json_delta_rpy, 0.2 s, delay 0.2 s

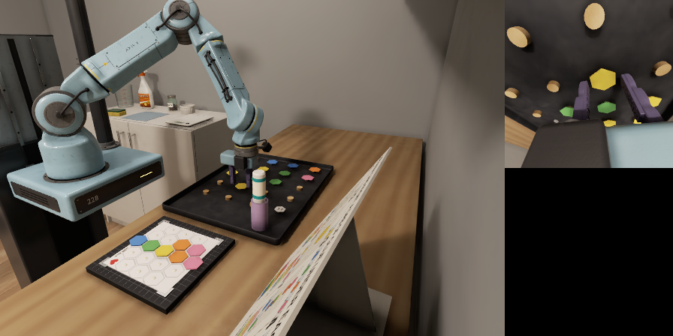R 488 236 809, 1 1 -100, -100 -1 -1, 43. Base. Camera 883 -437 1184, -45 80 -39, 88 48 -2

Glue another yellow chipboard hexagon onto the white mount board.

{"arm": {"position": {"x": -1.6, "y": -0.2, "z": -0.3}}}
